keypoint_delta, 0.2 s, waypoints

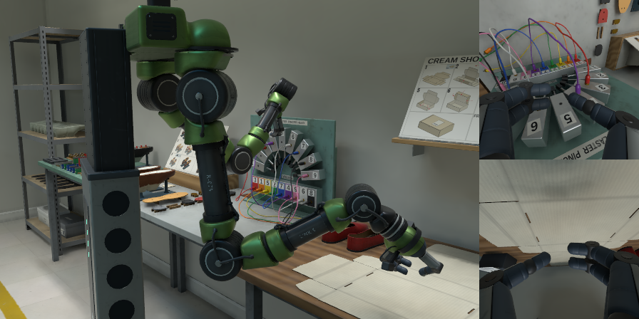R 411 440 980, 42 81 41, -70 0 72, 23, tips 0 -20 130, 12 20 130, -12 20 130. L 133 208 1858, -5 93 35, -43 -34 84, 23, tips 0 21 129, 12 -20 130, -12 -19 130. Base. Camera 564, 0 17 99, 100 1 0

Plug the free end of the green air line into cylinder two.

R500500500504500497498500504t500500500i500501500m500500500 L505511436522507488508500490t500500500i500500500m500500500 B500500500
